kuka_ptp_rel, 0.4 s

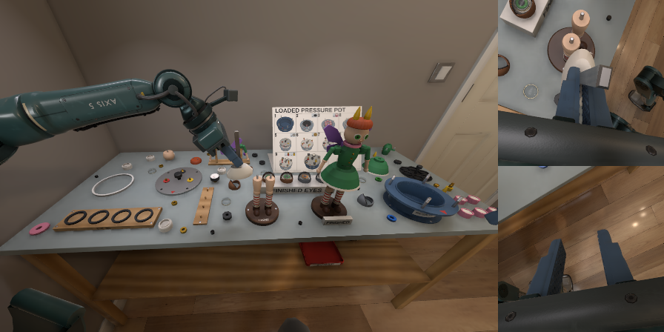R joints 120 82 -101 108 -88 90 25, 435 -421 941, 31 1 -95, 1 -100 -1, 35. L joints 114 54 -96 109 -68 65 -9, 469 133 979, 25 -49 -84, -89 -45 -1, 5. Torso joints 251. Base. Camera 116 20 1200, 82 19 -54, 22 -97 0

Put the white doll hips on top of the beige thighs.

R: PTP_REL {A1 -0.05, A2 0.05, A3 -0.04, A4 0.12, A5 -0.07, A6 -0.08, A7 0.06}
L: PTP_REL {A1 -1.09, A2 -11.51, A3 1.34, A4 -6.33, A5 3.67, A6 1.22, A7 -5.34}
L: GRIP(0.0)
SET_torso({t1 0.9})
